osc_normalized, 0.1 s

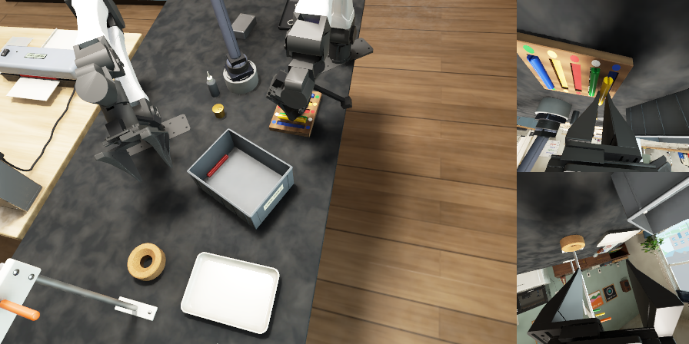R 282 -300 135, 83 -1 -56, 12 98 16, 75. L 232 62 44, -32 -36 -88, 75 -66 0, 11. Camera 751 -150 730, -51 8 -86, 39 91 -15

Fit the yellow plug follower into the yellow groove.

[0.000, 0.000, 0.000, 0.000, 0.000, 0.000, -1.00, -0.049, 0.044, 0.030, 0.005, -0.026, 0.001, 0.78]
